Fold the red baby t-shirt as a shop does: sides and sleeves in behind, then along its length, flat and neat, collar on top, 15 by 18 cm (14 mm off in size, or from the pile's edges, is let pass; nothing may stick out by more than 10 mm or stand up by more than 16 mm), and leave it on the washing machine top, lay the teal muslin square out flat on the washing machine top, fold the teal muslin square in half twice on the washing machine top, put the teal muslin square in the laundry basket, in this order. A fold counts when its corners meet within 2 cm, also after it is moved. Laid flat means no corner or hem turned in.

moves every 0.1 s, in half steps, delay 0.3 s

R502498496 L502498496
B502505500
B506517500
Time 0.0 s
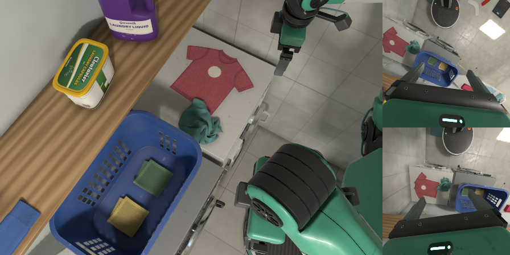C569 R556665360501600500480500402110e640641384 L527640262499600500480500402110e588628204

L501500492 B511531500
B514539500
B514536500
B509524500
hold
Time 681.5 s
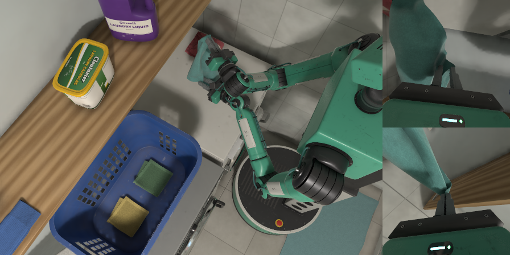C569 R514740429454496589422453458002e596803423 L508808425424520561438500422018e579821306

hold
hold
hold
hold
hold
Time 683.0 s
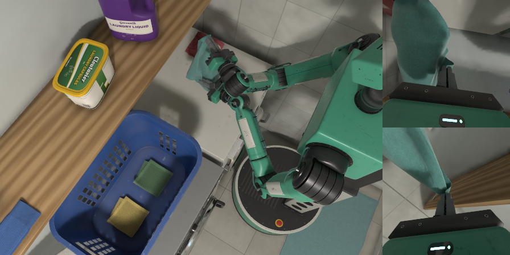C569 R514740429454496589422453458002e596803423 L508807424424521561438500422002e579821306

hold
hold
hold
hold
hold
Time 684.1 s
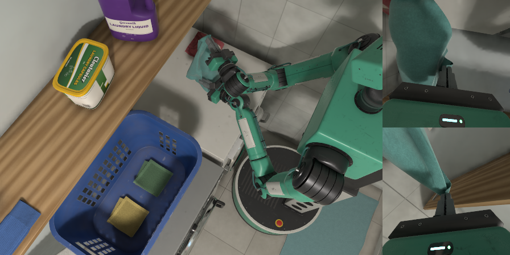C569 R514740430454497589423453458002e596803423 L508806424424521561437500422002e578821305

R507492515488498505500 L496478480483504507500
R507492517488498505500 L496476480483504509500e455492482
R507492517486498505500 L496474480481506508500e453490482
R507494517483498507500 L494474477479506508500e455490486
R508494519483498507500 L494472477479506508500
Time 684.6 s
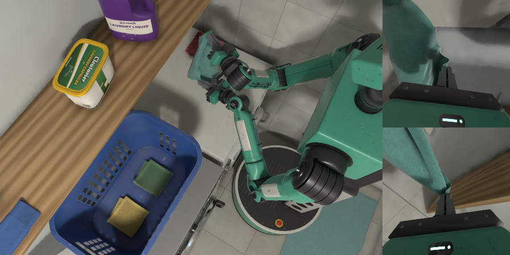C569 R515738435452505587426445462002e596803422 L506801419425525561434484426002e570820301

R508494519483498507500 L492470479479506508500
R509496517483496507500 L492468481479506510500
R509498515483496507500 L492468481479506510500
R509498515483498507500 L492470481479506508500
R509498515483498507500 L489470483479506508500
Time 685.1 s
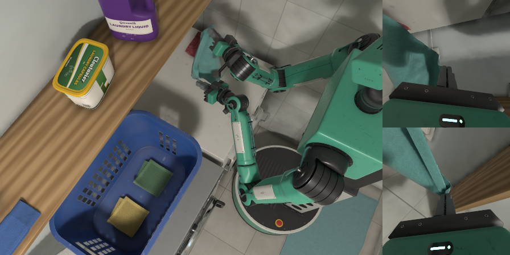C569 R517738439448516584430435469002e595803420 L504794413426531560432465435002e559817297

R509498515483498507500e496498498 L489470483477506508500
R507500515483498507500 L491470485479506508500
R507500513485498507500 L493472487481506508500
R507500511485498507500 L493474489481506508500
R507500509488496505500 L493474489483506507500
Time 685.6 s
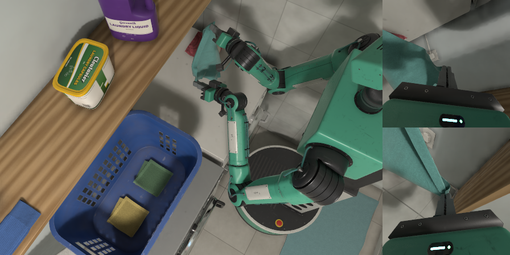C569 R518738443446524581434428477002e594803418 L501787409427537558432450446002e548813297

R507502509488498505500 L493476489485504507500
R505502506490498503500 L493480491488504505500
R506500504492498503500 L494482496490502505500
L498488498494502503500
R504498502
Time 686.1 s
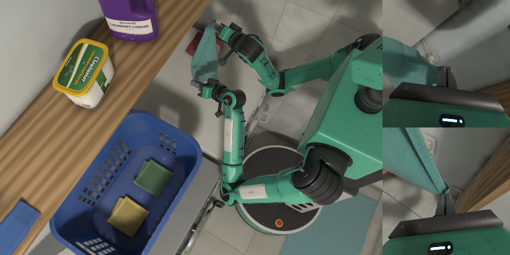C569 R519739446442532575438423485002e594803415 L498781407428541556433439458002e539809297

hold
hold
hold
Le510506505
Le539522517
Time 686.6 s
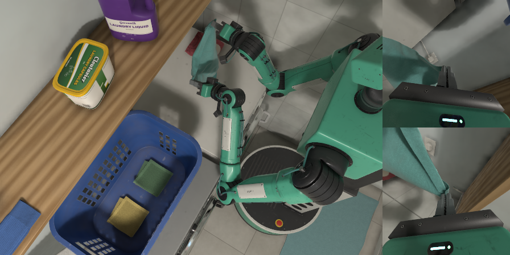C569 R519739446442532575438423486002e594803415 L498780407428541556433437460002e538808298

Le564532529
Le577534535
Le581530539
L502500498e569522536
Le538512521
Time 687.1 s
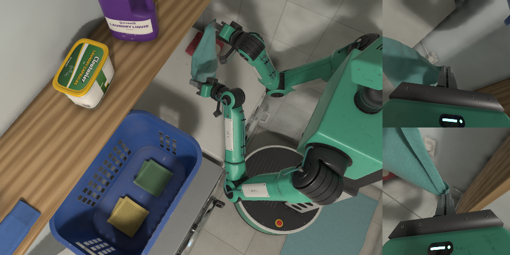C569 R519739446442532575438423486002e594803415 L498780407428541556433437460002e549813303

hold
hold
L502498498
hold
hold
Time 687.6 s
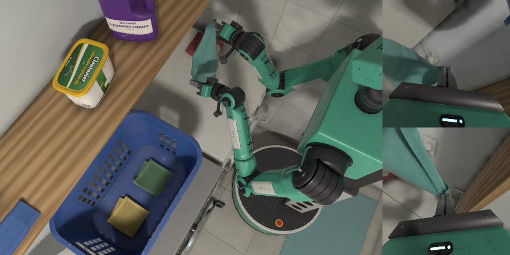C569 R519739446442532575438423486002e594803415 L498780407428541556433437460002e559816307

hold
hold
hold
hold
hold
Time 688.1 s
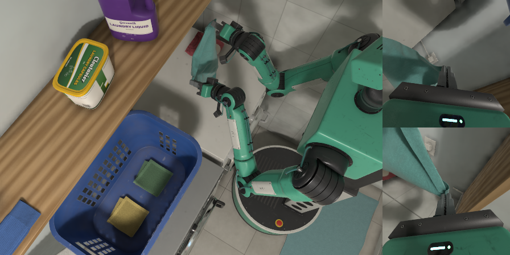C569 R519739446442532575438423486002e594803415 L498780407428541556433437460002e559816307

hold
hold
hold
hold
R506502500496500502500 L502492496496500502500
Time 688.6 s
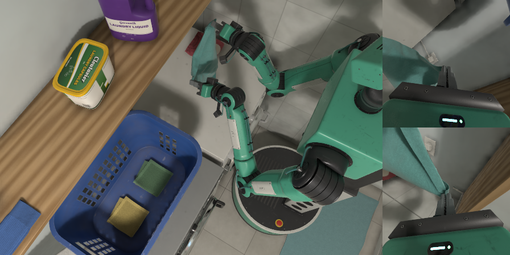C569 R519739446442532575438423486002e594803415 L498780407428541556433437460002e559816307

R510506503492500503500 L503488492490502505500
R512508505490498505500 L501484490485504507500
R511508507488498505500 L501482488485504507500
R513512509488498505500 L501480488483504507500
R513514507486498505500e510506497 L501480488483504507500
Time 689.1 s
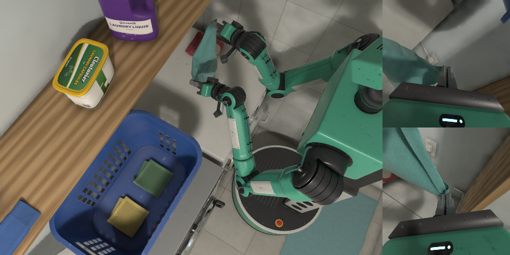C569 R520740447441534573440421489002e595804414 L498778405427542554435433465002e556815307

R513516507486498505500e510506495 L501480488481506506500
R513516507484498505500e509508491 L501478488479506508500
R513520507483498507500 L499478488479506508500
R511520507483498507500 L499480488479506508500
R507522507483496507500 L499482490479506508500
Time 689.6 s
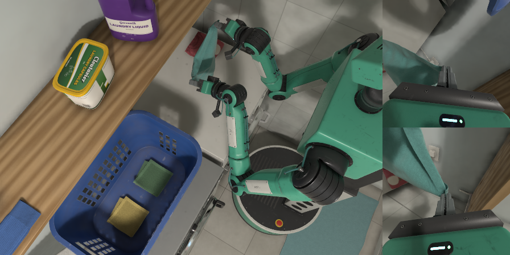C569 R523744449438541567444418498002e597806412 L498773402427546550438425479002e549812308

R507524507483496507500 L499482492479506510500
R508526505483498507500 L499484494479506510500
R508526505481498506500 L499484492477506508500
R506528504483498507500e513510489 L499486492479506508500
R504528504483496507500e519512508 L499488494479506508500
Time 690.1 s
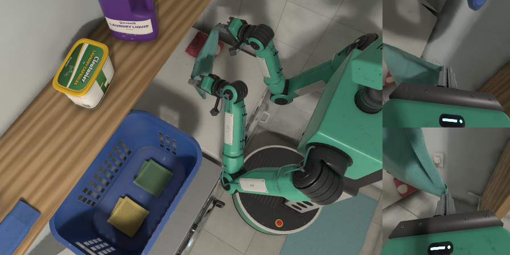C569 R525751451433547558448415510002e601808407 L497769400426549545444417498002e540807309

R504528502485496507500e525512516 L498488496481506508500
R506526502486498505500e525510514 L500488496481506506500
R506526502486498505500e520510502 L500490496483506507500
R504524500488498505500 L500490496485504507500
R502522498490498503500 L500494496488504505500
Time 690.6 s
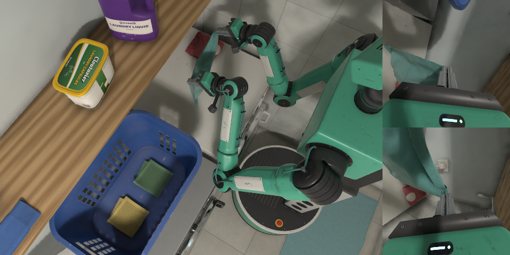C569 R525758453429551549452415521002e606811408 L496766399425552540450415516002e533802310

R502516498492498503500 L500494496488504505500
R502510500
hold
hold
hold
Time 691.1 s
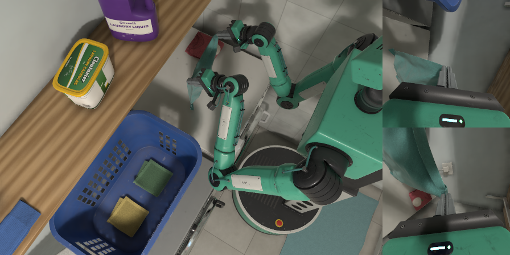C569 R526764453427553543455415527002e609813405 L495765398423553537455415527002e529799310

hold
hold
hold
hold
hold
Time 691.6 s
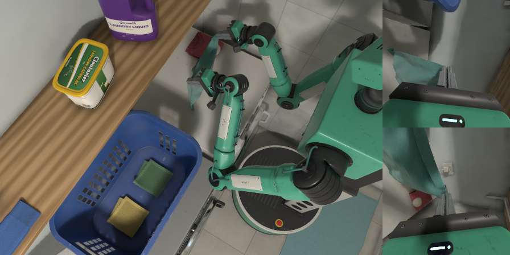C569 R526764453427553543454415527002e609813405 L495765398424553537455415527002e529799310

hold
hold
hold
hold
hold
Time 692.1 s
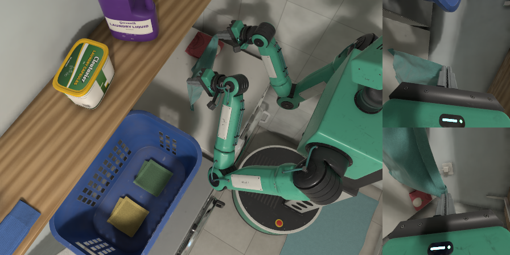C569 R526764453427553543454415527002e609813405 L495765398424553537455415527002e529799310

hold
hold
hold
hold
hold
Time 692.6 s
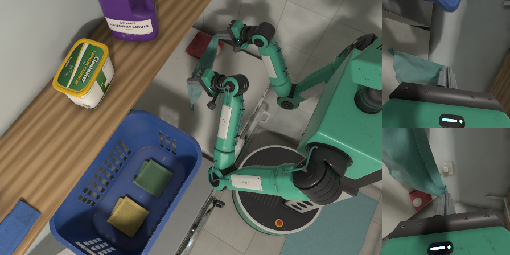C569 R526764453427553543454415527002e609813405 L495765398424553537455415527002e529799310

Le531518517
Le561536533
R504498498 Le575540540
Le579534543
Le581528545
L502500498e573522540
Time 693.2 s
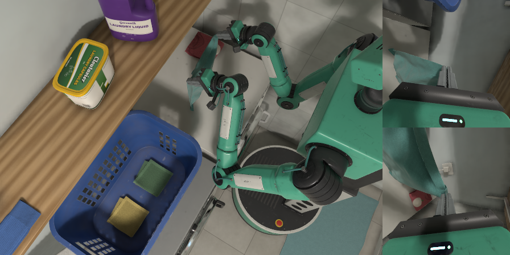C569 R526764453427553543454415527002e609813405 L495765398424553537454415527002e539805316

Le542512524
hold
L500498496
hold
hold
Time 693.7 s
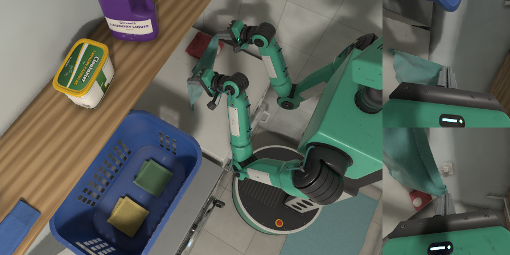C569 R526764453427553543454415527002e609813405 L496765398424553537455415527002e554810324

hold
hold
hold
hold
hold
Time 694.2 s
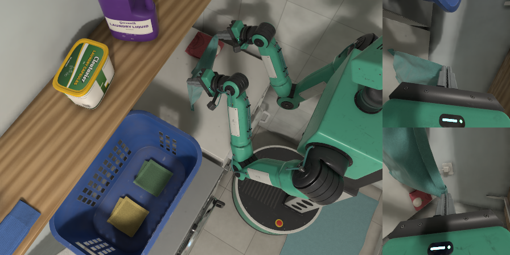C569 R526764453427553543454415527002e609813405 L495765398424553537454415527002e553810323

hold
hold
R494498503 L494498503
R485498507500500502500 L483498507500500502500
R479498510 L479498508502500502500
R477498510502500504500 L477498508
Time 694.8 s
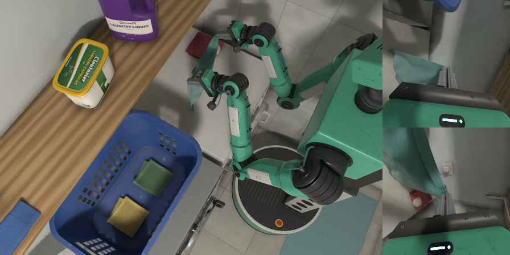C569 R525764453427553543454415527002e609813405 L495765398424553537455415527002e553809324

R477498512 L477498510502502502500
R477496512 L477498512502502504500
R475496514502502502500 L475498512
R475498514502502504500 L473498512502500502500
R473500514502500504500e493494515 L471498514504502502500
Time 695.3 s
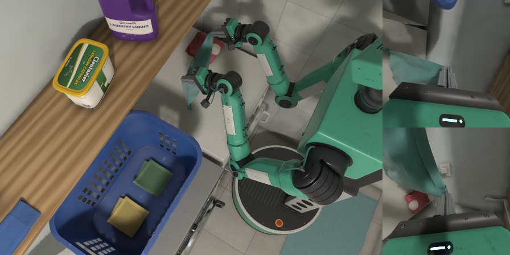C569 R519764457426551543456414526002e606812407 L488765402423551538456414526002e550808324

R473498516502500504500 L473498516
R468498519 L468498517502502504500
R466500521502500504500 L464498521502500504500
R462502523 L460502523502500504500
R462502523502500504500 L462502523
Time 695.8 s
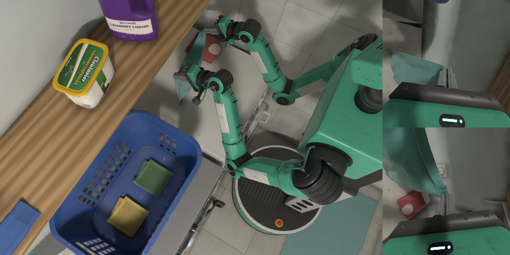C569 R511764461425549545459413525002e603810410 L480765406422549540458413525002e547806325

R468504519502500504500 L468504517502500502500
R479508514 L479508512504500502500
R496514504 L496514502502500502500
R513520491500500498500 L513520493498500500500
R528528482e529518490 L527528484498500498500e523518488
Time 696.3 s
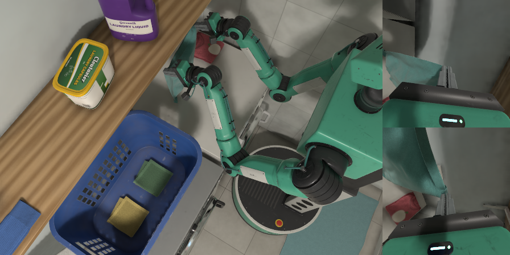C569 R501766467424546545461411524002e600808412 L471767412421546541460411523002e543803326

R534534479498500498500e535522487 L534534479498500496500e532524483
R536536477498500496500e536522483 L536538479
R534534479496500496500e532518481 L534534481496500498500
R532534479496500496500e534516481 L532534479496500496500
R532534479 L532532479496500496500
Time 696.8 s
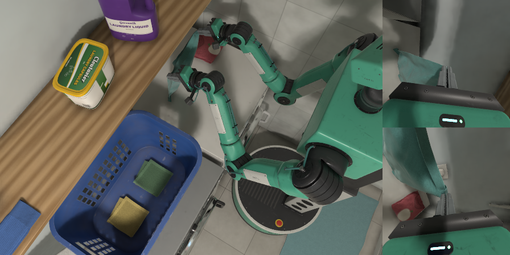C569 R508774463425549545458413525002e608812409 L478776408422548540458412525002e549809322

R534532479498500496500 L534534481
R534532479 L536532481498500496500
R534530479498500496500 L536532479498500496500
R536532477496500496500 L534530479498500496500
R536532477 L534534479496500496500
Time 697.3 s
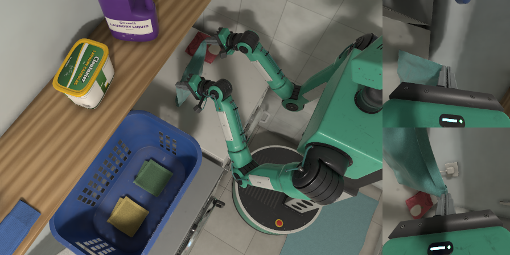C569 R516784458426552544456415527002e618817403 L486785403424552539455415526002e557814315

R536534477498500496500 L536532479
R536532479498500496500e542512483 L536532477496500498500
R536532479496500496500e541510485 L536532477498500496500
R536534479e542510481 L536534479498500496500
R534534477498500496500e542508477 L536534479498500496500
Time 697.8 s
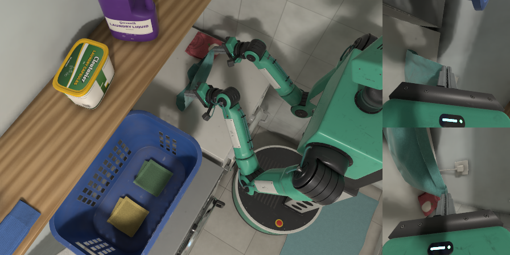C569 R525792452428555542452417528002e628820397 L495794397425555537453417529002e564818308

R534534477498500496500e542506477 L536534479496500496500
R536534479498500496500e544504478 L536536479
R536534479498500498500e546504478 L534536479498500498500
R534532479498500498500e544502478 L534534481498502498500
R534534479496500496500e544500478 L534534481498502496500
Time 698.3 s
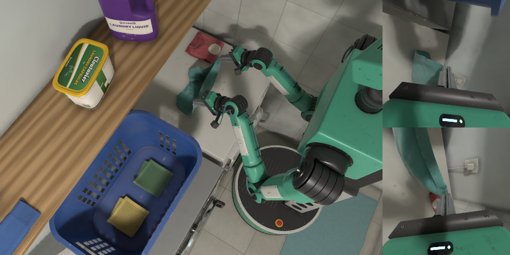C569 R533801447430558541450419530002e641822391 L503802392427558536450419530002e573821300

R534534479e544498480 L534534481498500496500
R534534479498500498500e544498480 L532534481
R534536481498500496500e544498478 L534534481496500498500
R534534481e542494479 L534534479496500496500
R532534481498500498500e544494480 L532534481
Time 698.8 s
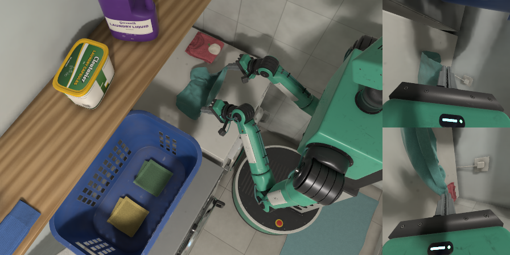C569 R542810442432561540448421531002e653822385 L511812387429561536448420531002e581823291

R532534479498500498500e542494481 L532534481498500498500
R532532481498500496500e540492481 L532532481498500498500
R532532481e540490481 L532532481498500496500
R530532480498500498500e540490483 L530532482498500496500
R530532480496500498500e538490483 L530532482
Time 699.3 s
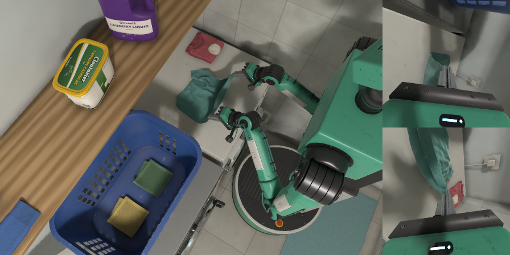C569 R550819437433563539446423532002e665820379 L520821382431563535446423532002e589823283

R530530482e536488483 L530532482498500498500
R530530482498500496500e533488485 L528530482498500498500
R530532482e533488485 L527530484498502498500
R527530484498500498500e531488487 L527528484498500498500
R525528484498500498500e529488486 L527530484498500498500
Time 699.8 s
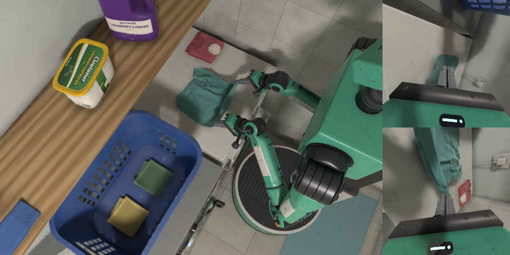C569 R558829432435566538443425534002e675817375 L528830377432565534444424533002e595822276

R525526484e527488486 L525528486498500498500
R525526484498500498500e527486486 L525528484498500496500
R525524486498500498500e527486488 L525524486
R525524486e525488490 L525522486498500498500
R523524486498500498500e523488490 L523522486498500498500
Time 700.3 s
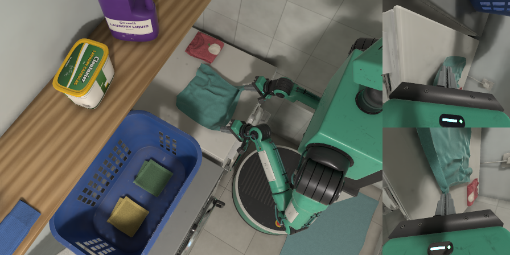C569 R565836428436568537442426535002e683814371 L534838373434568533442426534002e600821270

R523522486e521488490 L521522486
R521518488498500498500e519488490 L521520488498500498500
R523520486498500496500e519490492 L521520488
R521518488e517490491 L521518488498500498500
R519518490e517490491 L519518490498502498500
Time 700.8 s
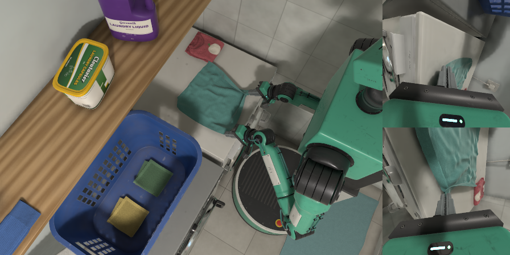C569 R570842425437569537441428535002e689811368 L539843371435569532441428535002e604819266

R517516489498502498500e515490493 L517516489
R515512491e512492495 L515514491498500498500
R510506495e508494497 L510508495
R504502498e502498498
hold
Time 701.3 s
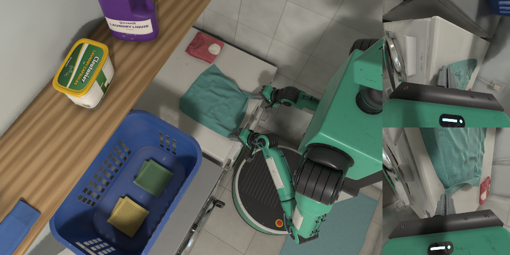C569 R574847423439571536440429537002e693808366 L544848368436570531440429536002e607818262

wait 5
R500500500
hold
hold
hold
R496496504500500500510
R494492505500500500516
R496488504
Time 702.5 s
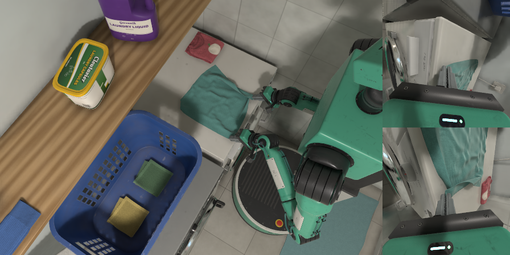C569 R574847423439571536440429537002e694808366 L544848368436571531439429536002e608818262

R500484500
R508482495
R517482489
R521482488
R519480490
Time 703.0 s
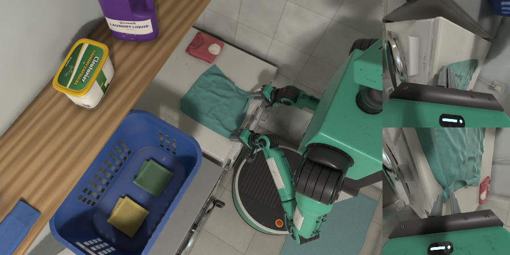C569 R574844423439571536440429537018e693808366 L544848368436571531439429536002e608818262

R513480493496500496500
R506480500495500490505
R503482508493500487500
R505482512491498485504
R507482515491498485500
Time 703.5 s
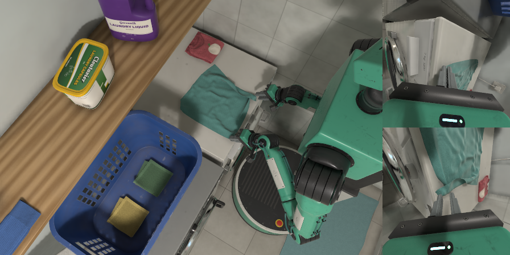C569 R578839421442573535437432538022e695807364 L545848368436571531439429536002e608818262

R509480517491500485503
R506482519493500485500
R506484521493500487500
R506488519495500490500e474518528
R505488514495500492500e478516524
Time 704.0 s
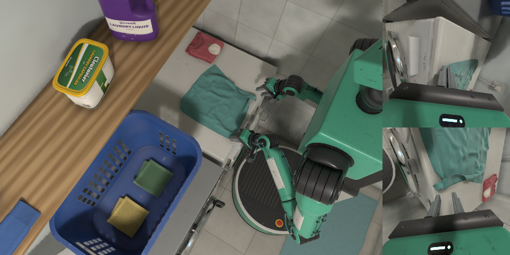C569 R580834425453584528428445542029e687812370 L544848368436571531439429536002e608818262

R503492508e485510515
Re494502505
hold
hold
hold
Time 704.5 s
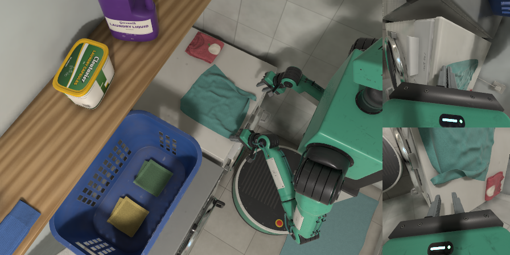C569 R580833428457587525425450544029e683815375 L544848368436571531439429537002e608818262

R490500495498500496497
R481500492497502494493
R471500488495502492500
R467502485495500492494
R463504485495500490500
R463508483493500487494
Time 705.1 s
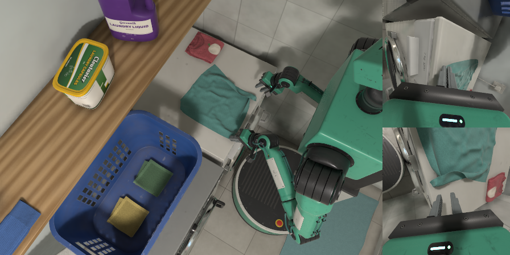C569 R576833426461589523423455546015e676817374 L544848368436571531439429536002e608818262

R463508483493500487500
R461510483493500487500e443508509
R461512483493502487500e450510528
R461516483491502487491e454512540
R461520483493500489500e453508528
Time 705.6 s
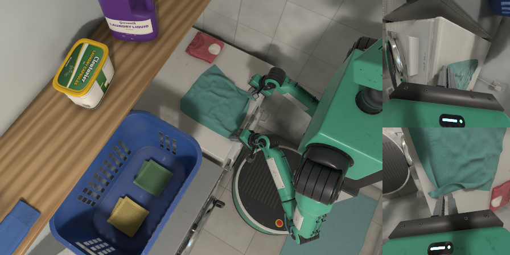C569 R566835422470594518419465548009e660820376 L544848368436571531439429536002e608818262

R461524483493500489500e451502510
R467526481493500489500e457500504
R477528486493500491500e472502520
R489530493497500494500e495506536
R500530500e508504529
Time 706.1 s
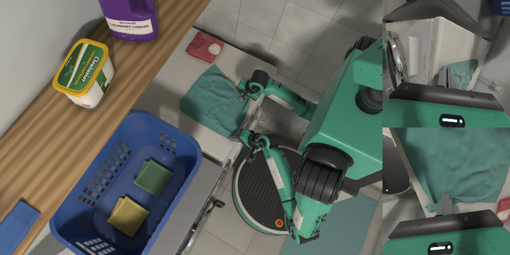C569 R556841418481597512416478550000e648821381 L544848368436571531439429537002e608818262

R504528504498500500500
R506524504
R504514502
hold
hold
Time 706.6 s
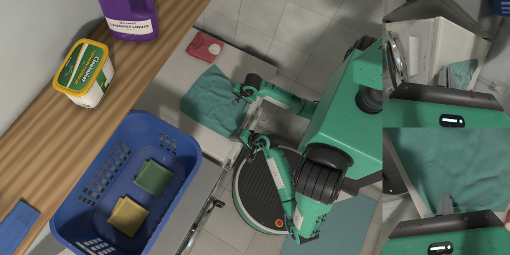C569 R555849418484598510416481551000e649822386 L544848368436571531439429537002e608818262

hold
R506498504
R509498509
R513500513
R517500517
R518498520502500500500
